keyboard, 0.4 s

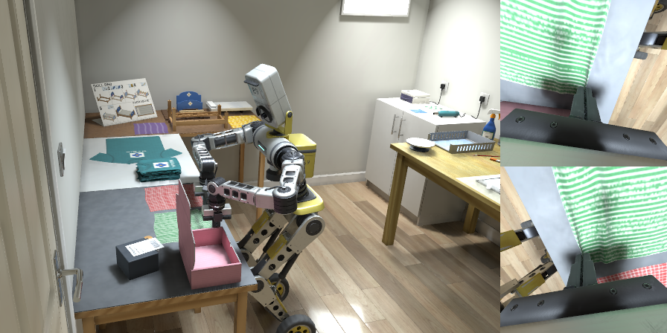R -153 937 1796, -1 100 -1, -97 -1 -24, 2. L -97 938 1584, -1 100 0, 97 1 24, 2. Base. Camera 955, 2 38 93, 100 -4 0

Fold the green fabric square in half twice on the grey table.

R> d17 r56 w4 l1 z3 L> d17 r57 w4 l1 z3
